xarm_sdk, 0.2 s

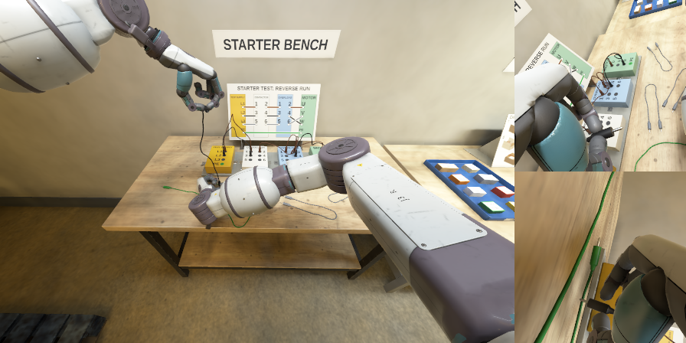R 741 174 34, 78 -46 -43, 53 85 4, 9, tips 24 37 133, 26 80 136, 8 54 93. L 691 155 402, -7 -4 -100, -56 83 1, 0, tips 25 -44 133, 27 -70 135, 9 -56 79. Base. Head 0 43. Camera 180 0 623, 73 0 -68, 0 -100 0
right.set_servo_cartesian([741.1, 173.6, 33.5, 174.1, 64.3, 142.7])
right.set_gripper_position(67)
right.move_thumb(24.1, 37.2, 133.3)
right.move_index(26.0, 79.6, 135.6)
right.move_middle(8.4, 54.2, 93.1)
left.set_servo_cartesian([690.6, 154.7, 402.3, 179.6, -4.5, -145.9])
left.set_gripper_position(0)
left.move_thumb(24.8, -44.5, 132.8)
left.move_index(27.2, -70.2, 134.9)
left.move_middle(8.9, -55.6, 78.6)
base.move(0.0, 0.0, 0.0)
head.move(-0.1, 43.0)

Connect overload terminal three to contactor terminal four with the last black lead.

right.set_servo_cartesian([744.3, 173.4, 33.7, 173.3, 64.4, 142.3])
right.set_gripper_position(53)
right.move_thumb(24.0, 38.2, 132.9)
right.move_index(25.9, 77.5, 135.2)
right.move_middle(8.3, 54.2, 92.2)
left.set_servo_cartesian([690.5, 155.0, 402.3, 179.6, -4.5, -145.9])
left.set_gripper_position(2)
left.move_thumb(24.8, -52.5, 129.8)
left.move_index(29.1, -60.7, 129.5)
left.move_middle(8.8, -55.6, 78.5)
base.move(-0.1, 0.2, 0.0)
head.move(0.0, 43.0)
